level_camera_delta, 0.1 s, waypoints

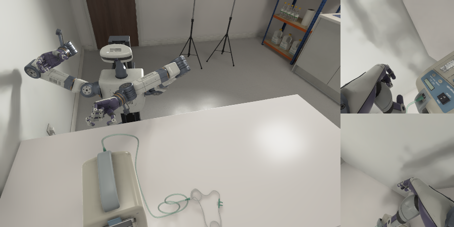R -535 445 810, 57 -15 -81, -81 0 -58, 96, tips 15 -12 123, 21 106 124, 4 106 125, -13 107 122, -28 104 102. L -261 562 514, 13 0 -99, 99 0 13, 29, tips 16 -16 107, 16 -77 107, 7 -44 74, -10 -40 66, -22 -39 59. Camera 1628, 2 69 73, 100 -3 0

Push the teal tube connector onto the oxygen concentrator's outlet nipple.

done
